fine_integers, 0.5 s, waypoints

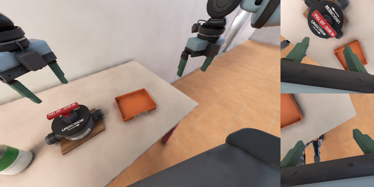R 469 -336 250, 0 0 -100, 0 -100 0, 110. L 495 169 269, -1 0 -100, 81 -59 0, 78. Base. Camera 213 -25 463, 66 -22 -72, -31 -95 0
46861,-33647,24972,31414,-3,8,11000,49468,16932,26928,-28020,-14189,96,7800,0,0,0

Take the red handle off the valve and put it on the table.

46861,-33651,24993,31412,-7,10,11000,49634,18778,23144,-22642,-21801,102,7800,-1,2,0
